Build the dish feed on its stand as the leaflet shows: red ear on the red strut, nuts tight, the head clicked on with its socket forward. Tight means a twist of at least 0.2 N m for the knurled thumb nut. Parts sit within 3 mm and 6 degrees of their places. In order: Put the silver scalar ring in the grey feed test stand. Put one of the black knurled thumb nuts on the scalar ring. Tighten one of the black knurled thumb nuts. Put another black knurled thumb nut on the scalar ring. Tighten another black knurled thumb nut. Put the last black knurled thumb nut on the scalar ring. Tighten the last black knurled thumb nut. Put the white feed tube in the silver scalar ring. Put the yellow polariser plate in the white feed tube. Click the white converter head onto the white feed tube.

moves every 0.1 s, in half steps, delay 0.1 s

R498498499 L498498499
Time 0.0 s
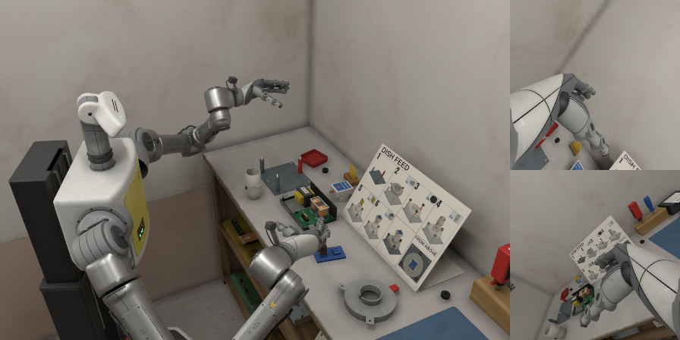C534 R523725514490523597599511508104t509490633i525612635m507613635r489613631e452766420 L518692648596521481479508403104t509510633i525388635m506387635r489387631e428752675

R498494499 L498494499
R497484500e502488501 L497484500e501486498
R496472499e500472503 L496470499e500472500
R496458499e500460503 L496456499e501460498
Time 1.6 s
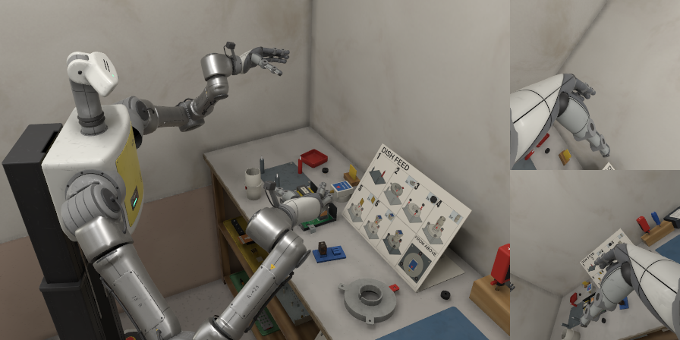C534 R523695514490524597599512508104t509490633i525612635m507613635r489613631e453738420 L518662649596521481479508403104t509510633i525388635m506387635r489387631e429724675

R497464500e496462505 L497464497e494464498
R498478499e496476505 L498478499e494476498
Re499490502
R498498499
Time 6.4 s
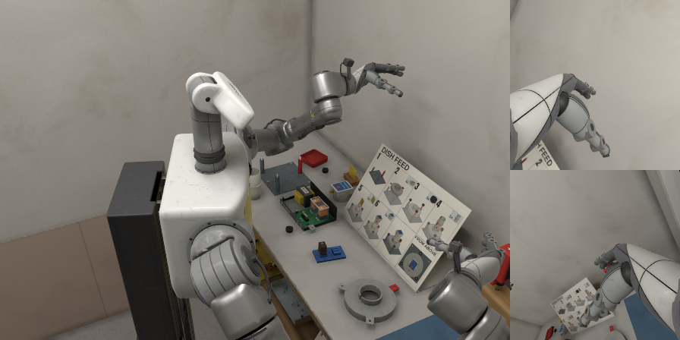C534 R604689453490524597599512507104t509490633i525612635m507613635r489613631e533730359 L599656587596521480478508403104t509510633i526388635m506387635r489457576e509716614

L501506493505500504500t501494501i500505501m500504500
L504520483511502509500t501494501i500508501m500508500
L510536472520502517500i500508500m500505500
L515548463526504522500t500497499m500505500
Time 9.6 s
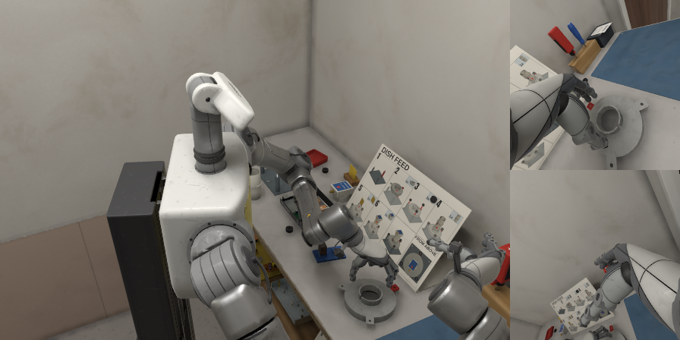C534 R604689453490523597599512507104t509490633i525612635m507613635r489613631e533730359 L575775509499600500401499511084t510499634i526399636m506399635r489456571e523731596

hold
hold
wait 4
L497496500
hold
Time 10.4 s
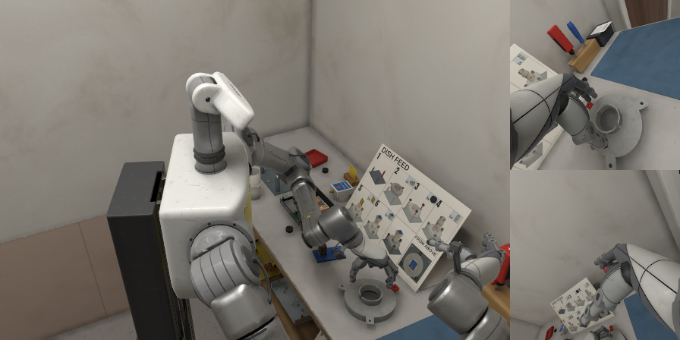C534 R604689453490523597599512507104t509490633i525612635m507613635r489613631e533730359 L575776509499600500401499511084t510499634i526399636m506399635r489456571e522732596

hold
hold
L501514496
L504530493
L502542494
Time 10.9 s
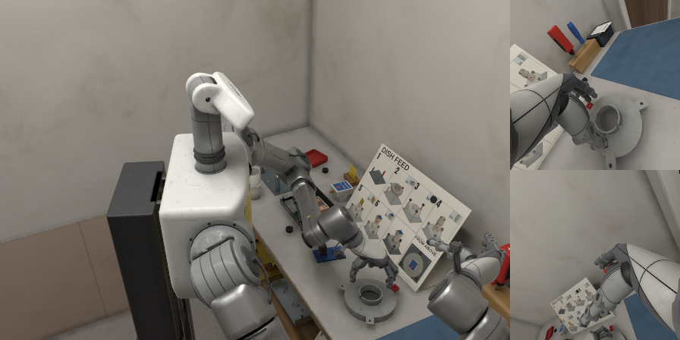C534 R604689453490523597599512507104t509490633i525612635m507613635r489613631e533730359 L575777509499600500401499511084t510499634i526399636m506399635r489456571e522732596

L501542498t500498500m500502500e491512495
L499538502t500499500i500499500m500501500e491508498
L497528500t500492501i500502500m500504500r500500499e493506499
L497514500t500499500i500500499m500501500r500501500
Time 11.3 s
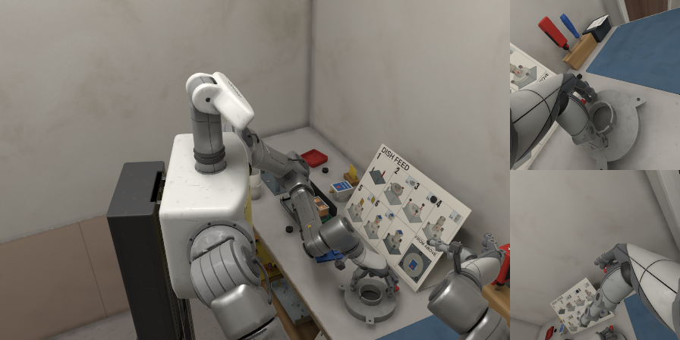C534 R604689453490523597599512507104t509490633i525612635m507613635r489613631e533730359 L576785508499600500401499511083t511498634i526399636m506400635r489456571e520735594

Li500499500
Li500501500
Lt500500499m500502500
Lt501496500i500504500m500505500
Lt501495500i500504500
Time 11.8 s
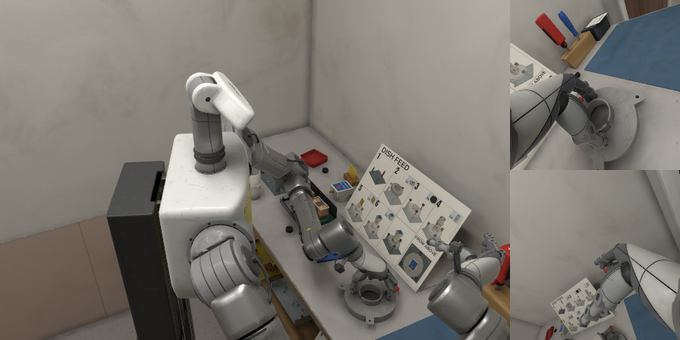C534 R604689453490523597599512507104t509490633i525612635m507613635r489613631e533730359 L576788508499600500401499511080t511497634i526400636m506401635r489457571e520736594

Lt501494500i500504500m500505500
Lt501495500i500504500m501505500
Lt501495500i500504500m501505500
Lt500500501i500504500m500505500
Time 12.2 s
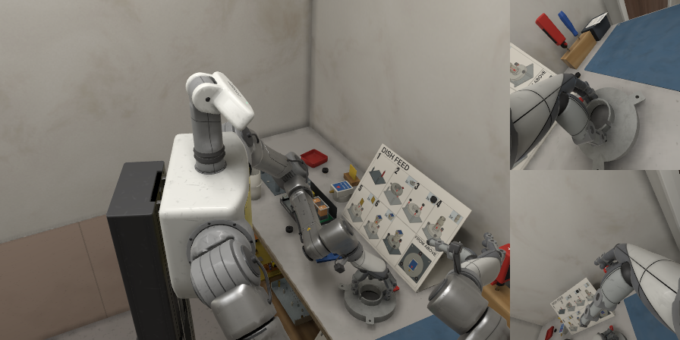C534 R604689453490523597599512507104t509490633i525612635m507613635r489613631e533730359 L576788508499600500401499511069t512491634i525404636m506407635r489457571e520736594

Li500504500m500501500
Li500504500
Lt500502500i500504500
Li500504500
Lt500489499i500505500m500506499r500499499
Lt501474497i499511499m499513498r500500497
Lt502463494i498517498m499517496
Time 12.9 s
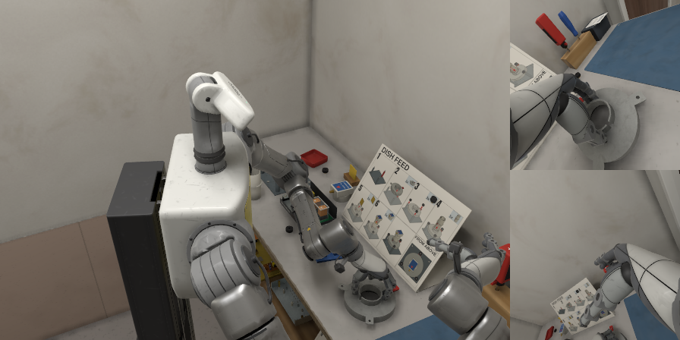C534 R604689453490523597599512507104t509490633i525612635m507613635r489613631e533730359 L576788508499600500401499511066t511493634i526411636m507410635r489457571e520736594

Lt502466494r500500497
Lt503463492i498521496m500520495r500500497
Lt502464492r500500497
Lt502464493r500499497
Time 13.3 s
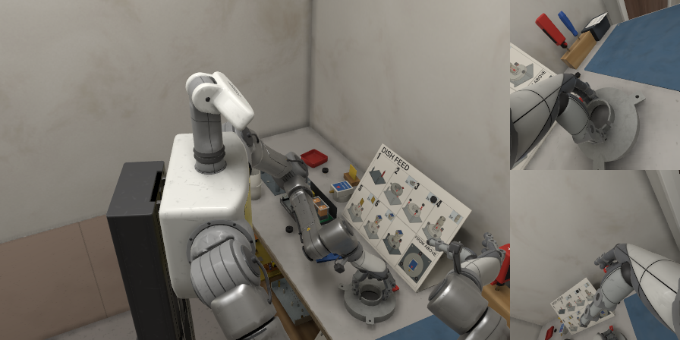C534 R604689453490523597599512507104t509490633i525612635m507613635r489613631e533730359 L576788508499600500401499511061t512489634i526412636m506412635r489457568e519736594

Lt502463493i498520497r500499497
L497494500t502463492i498519497r500499497
L497478500t502462492r500499497
L499456502t502462492r500499497
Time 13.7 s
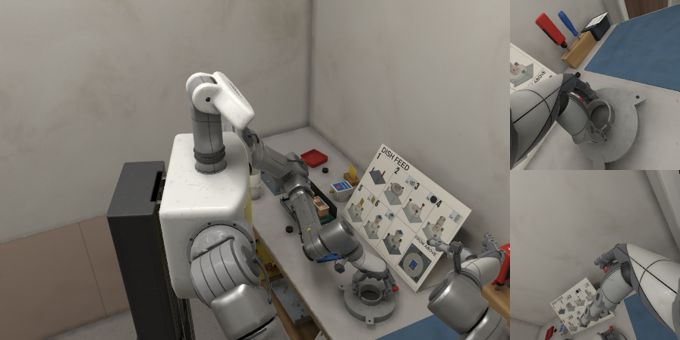C534 R604689453490523597599512507104t509490633i525612635m507613635r489613631e533730359 L576788508499600500401499511060t512490634i526413635m506413635r489456564e520736594

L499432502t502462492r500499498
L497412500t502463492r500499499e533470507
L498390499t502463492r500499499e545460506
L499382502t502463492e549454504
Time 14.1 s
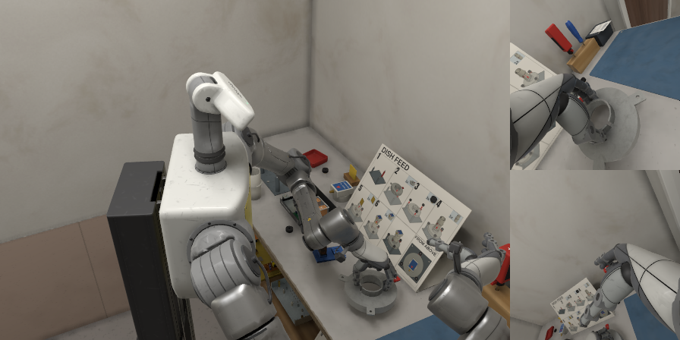C534 R604689453490523597599512507104t509490633i525612635m507613635r489613631e533730359 L576776508500600500401500511060t512490634i526413635m507413635r489454561e523732595

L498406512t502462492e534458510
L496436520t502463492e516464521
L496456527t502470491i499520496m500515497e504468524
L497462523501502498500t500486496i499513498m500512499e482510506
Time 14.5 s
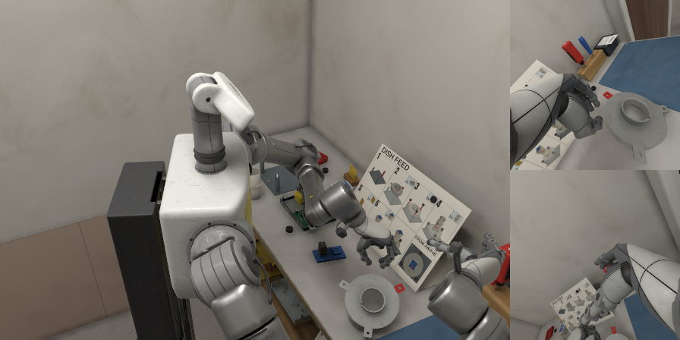C534 R604689453490523597599512507104t509490633i525612635m507613635r489613631e533730359 L576757510500600500401500511012t518458628i524430633m506431631r489454560e529724598

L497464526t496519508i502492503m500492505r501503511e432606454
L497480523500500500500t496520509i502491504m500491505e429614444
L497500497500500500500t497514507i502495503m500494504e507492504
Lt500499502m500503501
